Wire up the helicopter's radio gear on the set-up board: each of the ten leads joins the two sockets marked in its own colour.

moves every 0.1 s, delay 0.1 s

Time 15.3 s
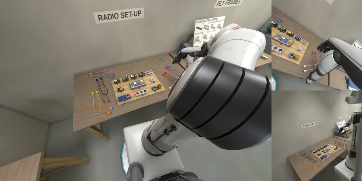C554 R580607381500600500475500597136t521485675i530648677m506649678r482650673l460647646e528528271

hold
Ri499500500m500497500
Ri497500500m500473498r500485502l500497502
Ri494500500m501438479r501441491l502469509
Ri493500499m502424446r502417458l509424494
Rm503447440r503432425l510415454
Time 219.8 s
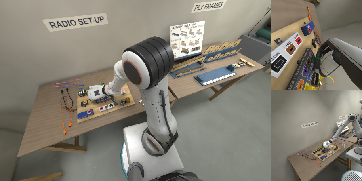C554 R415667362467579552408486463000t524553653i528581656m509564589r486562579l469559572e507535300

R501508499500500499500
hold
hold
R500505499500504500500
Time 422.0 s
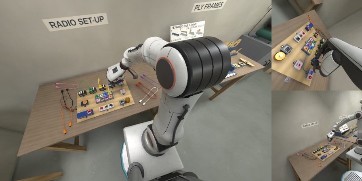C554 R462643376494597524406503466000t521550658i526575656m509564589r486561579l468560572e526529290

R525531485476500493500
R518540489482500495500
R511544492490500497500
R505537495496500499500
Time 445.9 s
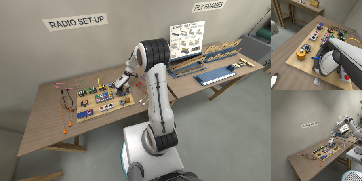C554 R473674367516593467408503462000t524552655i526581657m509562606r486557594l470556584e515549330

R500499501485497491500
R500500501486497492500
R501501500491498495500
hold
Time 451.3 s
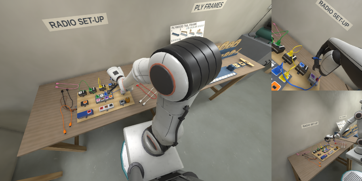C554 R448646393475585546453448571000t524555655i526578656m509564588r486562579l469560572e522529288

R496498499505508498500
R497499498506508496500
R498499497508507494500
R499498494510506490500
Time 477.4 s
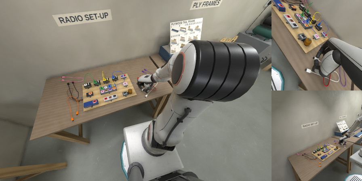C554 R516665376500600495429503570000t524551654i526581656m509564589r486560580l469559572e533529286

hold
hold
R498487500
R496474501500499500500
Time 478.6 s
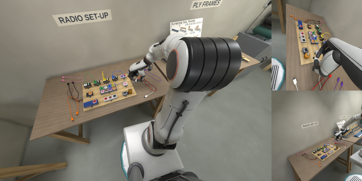C554 R497641383503599487403505522000t524551654i526581656m509564589r486560580l469559572e531531297

R473503511496478503500
R474507510496479503500
R476512509496481503500
R478516508497482502500t501507498i502491496r500501499
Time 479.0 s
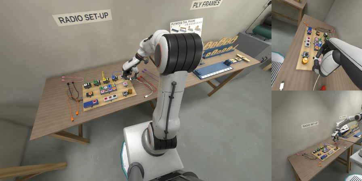C554 R486644387505598482401503490000t524551654i526581656m509564589r486560580l469559572e527537314

R480522507497483502500
R482528506497485502500
R487535504498490501500
R492539502499494501500
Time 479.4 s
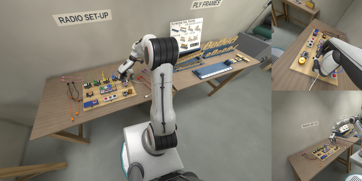C554 R479657390508597479405501467000t525551655i526580656m509564589r486561579l469559572e521547329

R496533500
R499523500
R501511499
R501503499501500500500
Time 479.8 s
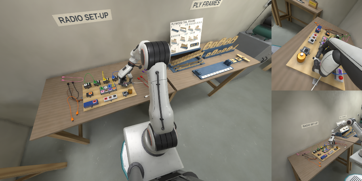C554 R477668390508597478406500466000t525551655i526580656m509564589r486561579l469559572e520552334

R501499499
hold
hold
hold
R500505500
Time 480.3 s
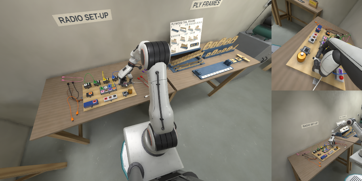C554 R477668390508597479406500465000t525551655i526580656m509564589r486561579l469559572e520552334

R499510501t500506498i501493496
R499510500
R500507500i501494496
R500506500t500505498
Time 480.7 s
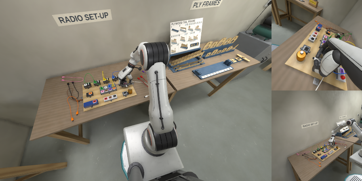C554 R477671390508597479406500465000t525551655i526580656m509564589r486561579l469559572e519554336

R500506501
R500505502
R499504503
R499503502
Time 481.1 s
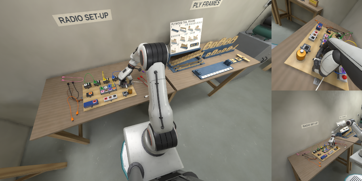C554 R477674391508597479406500465000t525550655i526580655m509564589r486561579l469559572e519555337

R500504501
R500505501
R501505501
Ri500496499
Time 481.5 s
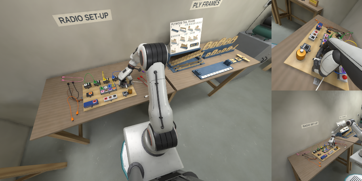C554 R476674391508598479406500465000t526550655i527580654m509564589r486561579l469559572e518555337

hold
hold
R500503500t499503500i500497500
R500502500t500499500i500499500
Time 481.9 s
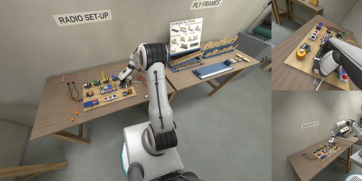C554 R476674391508598480406500465001t526550655i526580654m509564589r486561579l469559572e519555337

R500503501i500501500
R500503502
R501503502
Ri500499500
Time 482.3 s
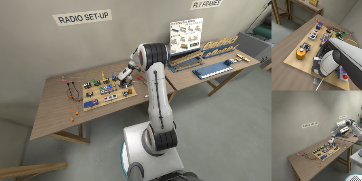C554 R476675391508597479406500465003t527549654i526581654m509564589r486561579l469559572e519556338

R500501501
hold
Rt498501500
hold
Rt498504499i500500501m500498516r500496514l501496512
Rt499513495i501492497m500498513r500497511l501497510
Rt500521490i503484492m500500505r500499504l501499504
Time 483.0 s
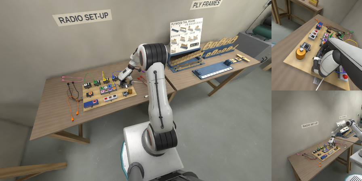C554 R476675392508598479406500465002t527549654i526581654m509563593r486559583l469557575e518556338

Rt501523488i504481489m500500496r500500496l501501496
R499499500i504481490m500500496r500500496
R500498499m500500496r500501496l501501497
R500495498t501522489m500500496r500501496l500501497
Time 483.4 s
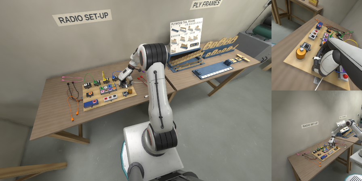C554 R477676391508597479406500465000t527552654i526580654m509562597r486557586l470557578e519556338

R501488497m500500496r500501496l500501497
R501480495m500501496r500501497l500501497
R501474496501500500500
R500471499502500501500i504480489m500502498r499502498l500501498
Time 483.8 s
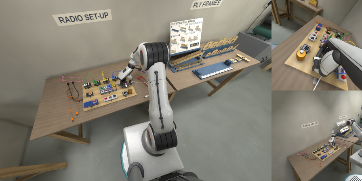C554 R477670390508598479406500465000t526552654i526581655m509563591r486559581l469558574e519551333

R499467501506500502500
R499466502511501503500
R499472503515501505500
R499481504518501506500
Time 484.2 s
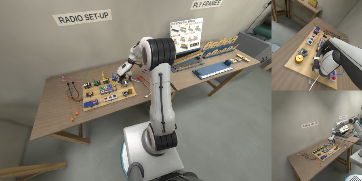C554 R476657391505599489406501466000t525552654i527581655m509564589r486560580l469559572e521545325

R499489505520501506500
R498494506521500507500
R498498506520500506500
R498502505518501506500
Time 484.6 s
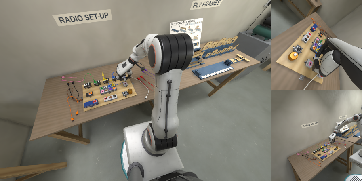C554 R474652396495598519405501468000t525552654i527581655m509564589r486560580l469559572e524536311

R498504504516501506500
R499507504515501505500
R499509503514500504500
R500511502513500503500
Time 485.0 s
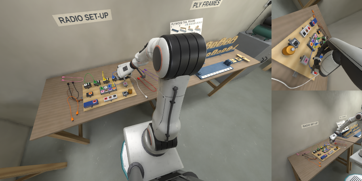C554 R473654400487588545405502470000t525552654i527581655m509564589r486560580l469559572e526533304

R500514502510500503500
R500516502508500503500
R500518501505500502500
R500517500
